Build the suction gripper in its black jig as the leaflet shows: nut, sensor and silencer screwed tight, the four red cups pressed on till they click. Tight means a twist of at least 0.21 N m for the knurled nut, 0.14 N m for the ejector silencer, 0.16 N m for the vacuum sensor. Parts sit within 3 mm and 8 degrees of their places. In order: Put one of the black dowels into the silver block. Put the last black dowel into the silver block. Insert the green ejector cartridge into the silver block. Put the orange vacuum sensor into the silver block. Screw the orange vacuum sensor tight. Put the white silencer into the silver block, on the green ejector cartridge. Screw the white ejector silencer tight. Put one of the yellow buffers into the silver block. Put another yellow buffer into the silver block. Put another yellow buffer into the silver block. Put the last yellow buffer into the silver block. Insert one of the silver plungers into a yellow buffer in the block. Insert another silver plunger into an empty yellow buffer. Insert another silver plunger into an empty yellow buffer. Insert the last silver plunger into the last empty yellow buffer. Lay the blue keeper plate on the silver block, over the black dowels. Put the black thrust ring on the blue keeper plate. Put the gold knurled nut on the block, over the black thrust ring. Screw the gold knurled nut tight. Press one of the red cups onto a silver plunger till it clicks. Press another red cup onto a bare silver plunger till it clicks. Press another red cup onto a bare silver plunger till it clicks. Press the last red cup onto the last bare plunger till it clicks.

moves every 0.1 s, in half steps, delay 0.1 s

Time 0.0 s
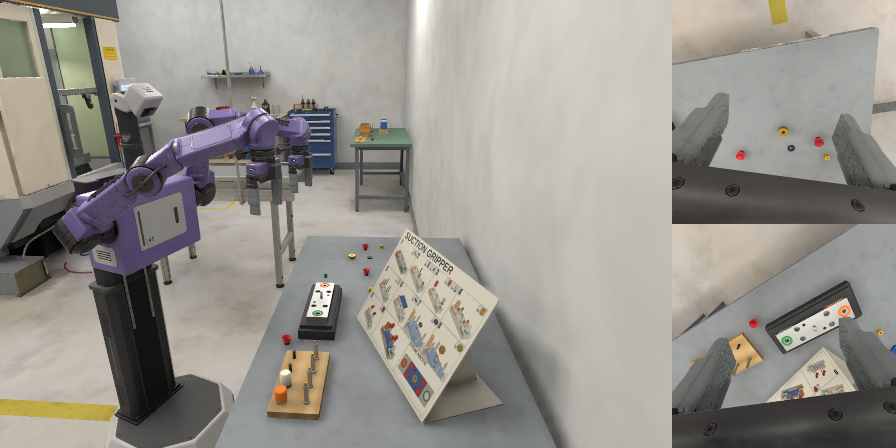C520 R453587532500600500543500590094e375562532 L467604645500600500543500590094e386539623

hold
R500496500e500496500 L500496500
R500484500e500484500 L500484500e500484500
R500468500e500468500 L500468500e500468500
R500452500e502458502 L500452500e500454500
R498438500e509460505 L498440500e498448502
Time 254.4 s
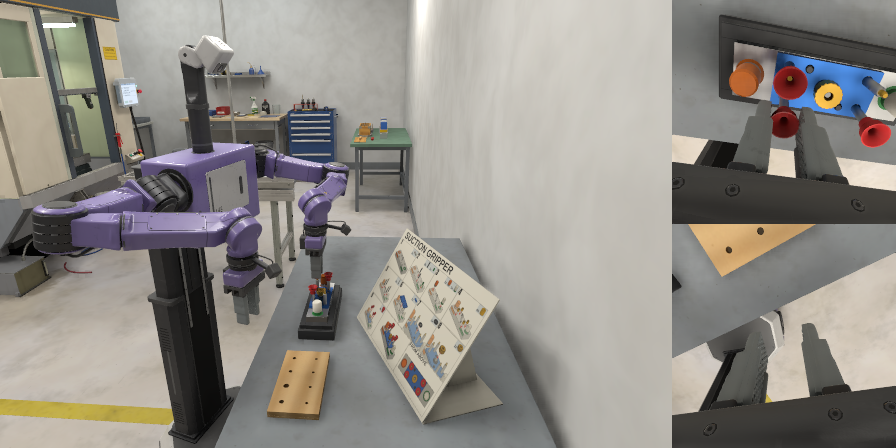C520 R450633468500600500465500406033e370567445 L485643541500600500490500400024e499587624

hold
hold
hold
L500506500
L500514500
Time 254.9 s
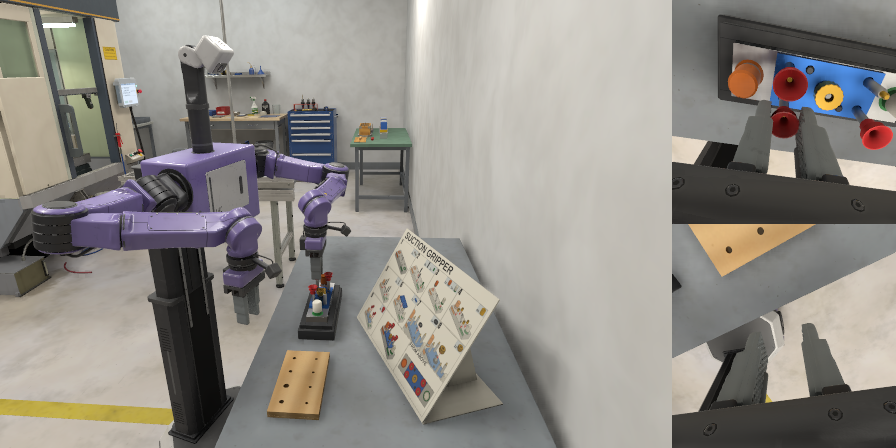C520 R450633468500600500465500406033e370567445 L485643541500600500490500400024e499588624

L500518502e496518499
L500522502
hold
hold
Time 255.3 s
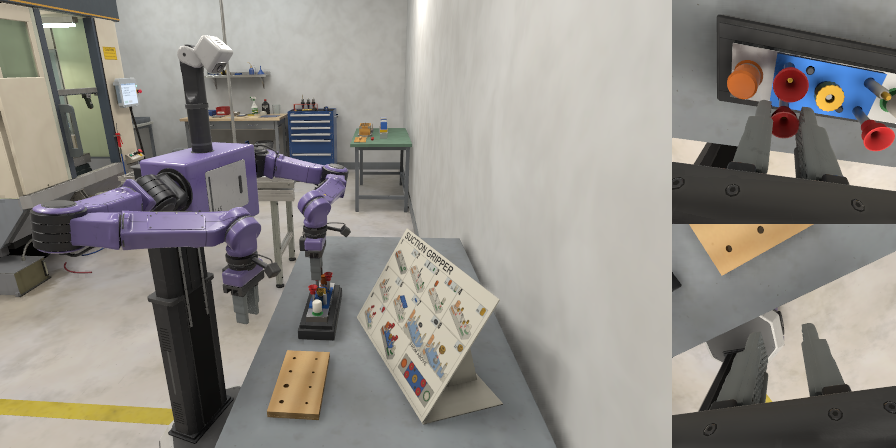C520 R449632468500600500465500406033e370567445 L485644541501600499490499400024e498589624

L502514500
L502508500
L502500500
L502496502
L502494502
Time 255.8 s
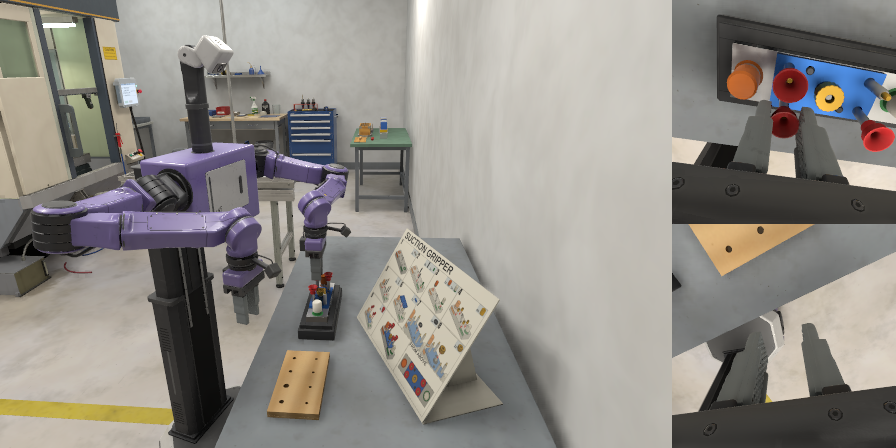C520 R450633468500600500465500406033e370567445 L485644541500600500490500400024e498588624

hold
L500496500
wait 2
L500498500
L500500500500500500510
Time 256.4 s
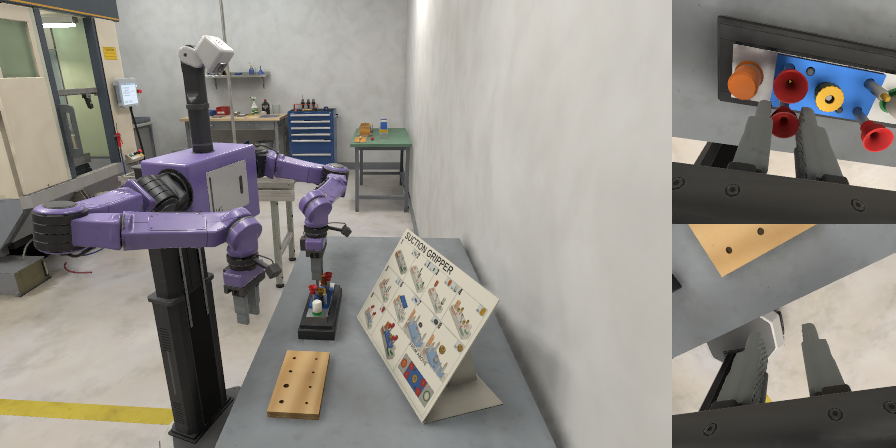C520 R450633468500600500465500406033e370567445 L485643541500600500490500400024e498588624

L500502500500500500509
hold
hold
L500496500
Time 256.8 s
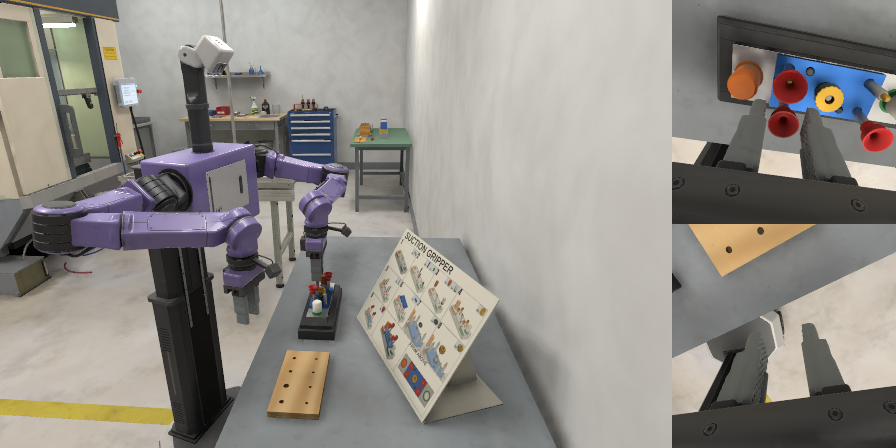C520 R450633468500600500465500406033e370567445 L485643541500600500490500400033e498588624

L498478500
L503456506500500500513e505476503
L524450527500496500500e506474527
L550460551500490500500e506478554
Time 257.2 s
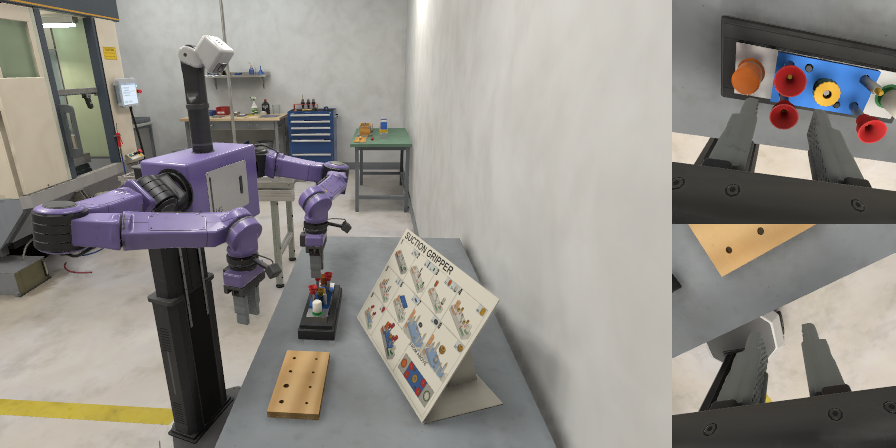C520 R450633468500600500465500406033e370567445 L486638542500600500491500400046e499585626

L574490576500486500500e502492579
L586512590500484500500e495506590
L591530596502484500500e488518595
L592534597502484500500e483518590
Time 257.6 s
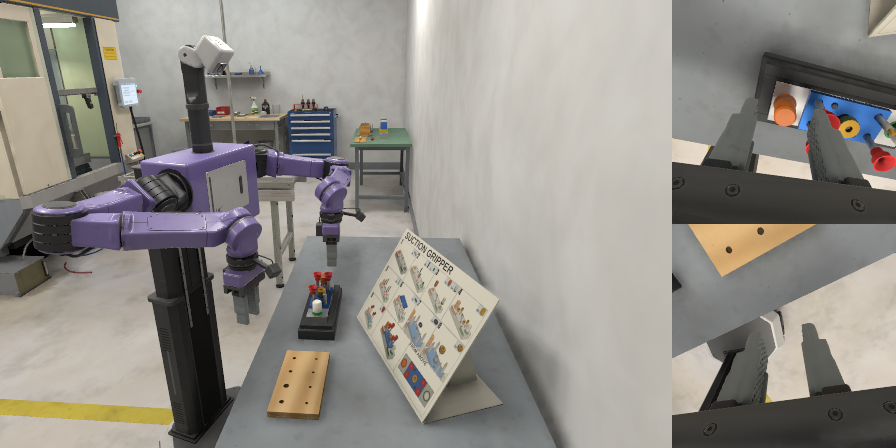C520 R450633468500600500465500406033e369567445 L501638557500600499500499400046e499585641

L591534596502484500500e480514582
L591532596500484500500e477510578
L589532592500484500500e478508566
L584530588500484500500e478510556
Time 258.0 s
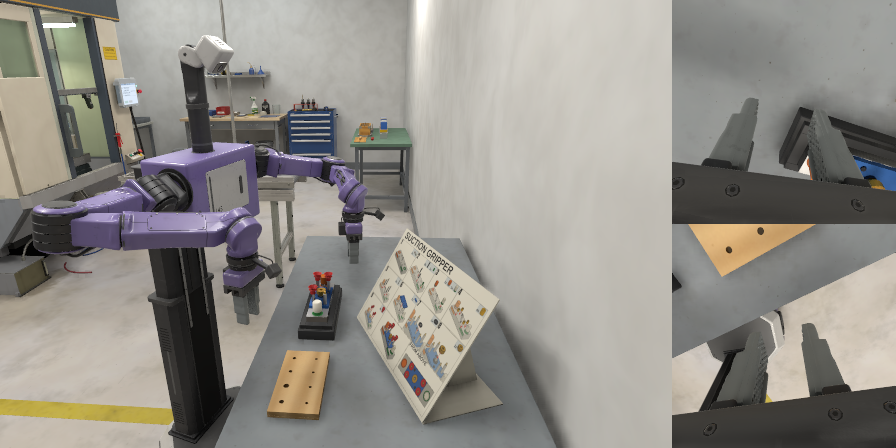C520 R450633468500600500465500406033e369567445 L517644573499600500510500400046e495587655

L567524571502488498500
L548518553502490498500
L527510528
L512504512500498500500
